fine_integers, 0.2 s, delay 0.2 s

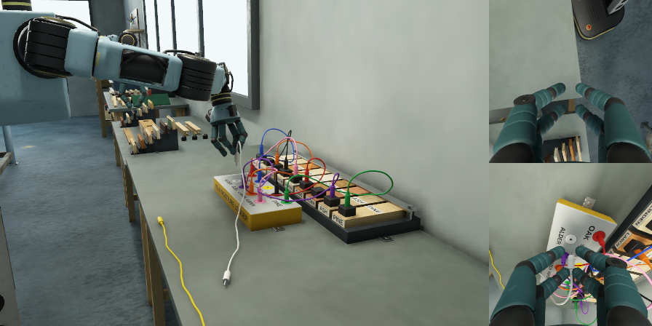R 538 -132 135, 1 -32 -95, 100 7 -1, 14, tips 19 -15 131, 19 15 131, -19 10 130, -19 -8 130. L 443 370 227, -4 -8 -100, -91 42 0, 14, tips 19 15 131, 19 -15 131, -19 -15 131, -19 15 131. Base. Camera -104 -1101 419, 56 79 -27, 81 -58 -2
53773,-13213,13495,19754,21168,-3305,1392,1859,-1530,13094,1857,1482,13121,-1857,982,13040,-1857,-840,13025,44289,36995,22717,16504,-25785,731,1356,1856,1488,13149,1857,-1488,13106,-1857,-1511,13111,-1857,1493,13117,0,0,0

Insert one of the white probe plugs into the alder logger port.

53798,-13149,10605,19657,21247,-3169,1408,1859,-1490,13160,1857,1503,13128,-2157,95,12651,-1957,-25,12614,44245,36919,22765,16504,-25788,729,1350,1856,1499,13153,1857,-1541,13135,-1857,-1512,13149,-1857,1551,13118,-3,-4,3
